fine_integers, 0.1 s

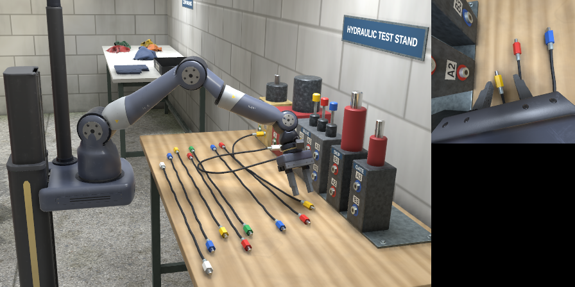R 679 -287 61, 14 -48 -86, -96 -26 -1, 46. Base. Camera 47 -1688 694, 23 92 -30, 97 -23 2
67943,-28733,6053,21985,-16786,5965,4620,0,0,0

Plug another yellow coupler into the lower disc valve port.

68122,-28747,5578,21986,-16788,5966,4620,2,-6,-2
